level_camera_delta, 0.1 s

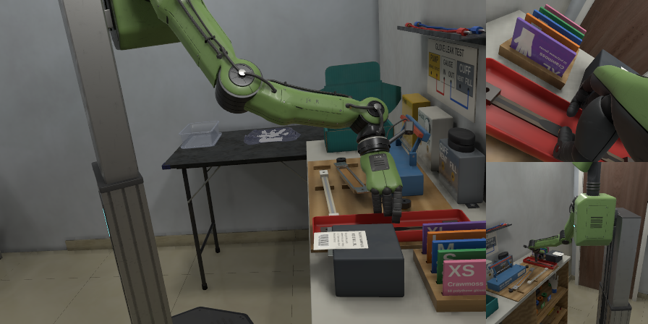R 255 418 788, 7 100 -4, -15 -3 -99, 9, tips 18 30 107, 17 63 109, 6 45 63, -10 43 55. Base. Camera 1317, -4 31 95, 99 12 0

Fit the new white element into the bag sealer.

R490477519498500500499t500501499i500502499m500498507r500497506 B500500500
